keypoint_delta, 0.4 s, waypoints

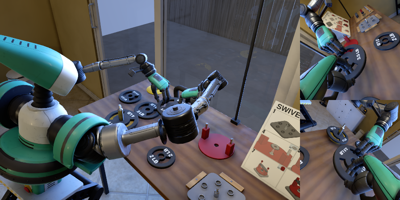R 150 672 887, -5 100 3, -81 -6 58, 13, tips 15 34 124, 24 62 125, 7 61 125, -10 42 56, -22 41 51. L 32 671 972, 4 100 -2, -81 5 58, 13, tips 15 -39 124, 23 -66 125, 7 -67 125, -10 -42 57, -22 -42 52. Base. Camera 803, -1 56 83, 100 3 0

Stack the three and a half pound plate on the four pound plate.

R460450500490499507510501493t503528488i498486495m499486494r500500500l500500500 L460450500510499492490501508t503473486i498513495m499515493r499499499l501501501 B500500500
